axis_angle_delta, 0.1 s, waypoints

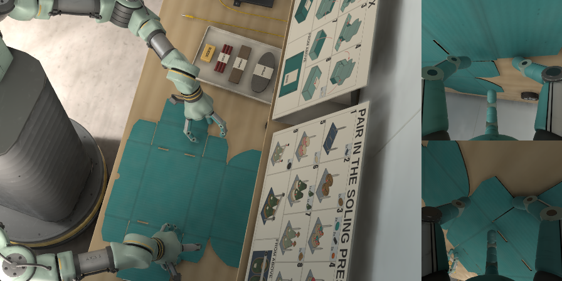R 699 -152 33, 38 35 -86, -86 -21 -46, 74, tips 0 -45 147, 39 22 146, -39 22 147. L 652 202 32, 44 -25 -86, -28 88 -39, 73, tips 0 44 146, 39 -22 146, -39 -22 146. Base. Camera 804 -390 1593, -8 34 -94, 94 33 4

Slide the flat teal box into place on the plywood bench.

right position: -3.1 1.4 0.0; rotation: 0.38 0.92 0.05 0.6; gripper: 7.5; thumb: 0.0 0.0 0.0; index: 0.0 0.4 0.0; middle: 0.0 0.0 0.0
left position: -3.1 1.5 0.0; rotation: -0.25 0.97 -0.02 0.6; gripper: 7.5; thumb: 0.0 0.3 0.0; index: 0.0 0.0 0.0; middle: 0.0 0.0 0.0
base: 0.0 0.0 0.0
